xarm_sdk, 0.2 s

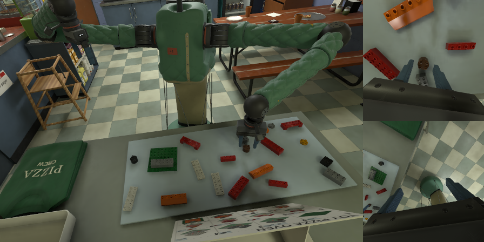R 576 -322 386, 0 0 -100, -52 -85 0, 110. L 687 399 51, 0 0 -100, -1 -100 0, 50. Base. Camera 1290 279 715, -72 -20 -66, -20 98 -8
right.set_servo_cartesian([576.3, -322.3, 385.8, -179.8, 0.0, -31.5])
right.set_gripper_position(850)
left.set_servo_cartesian([687.2, 399.3, 50.5, 179.9, -0.1, -0.8])
left.set_gripper_position(389)
base.move(0.0, 0.0, 0.0)

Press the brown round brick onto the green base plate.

right.set_servo_cartesian([576.3, -322.3, 385.8, -179.7, 0.1, -31.5])
left.set_servo_cartesian([685.9, 398.5, 43.4, 179.9, -0.1, -0.6])
base.move(0.1, 0.0, 0.0)
